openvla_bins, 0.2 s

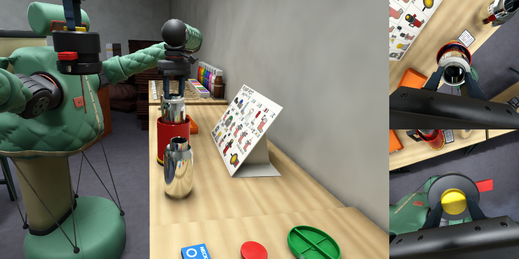R -346 -300 691, -4 93 35, 14 36 -92, 54. L -75 -128 874, -5 93 36, -79 19 -59, 52. Base. Camera 467, 4 -93 -36

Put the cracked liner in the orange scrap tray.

128 128 128 128 128 128 103 130 93 116 128 128 128 109 128 128 128
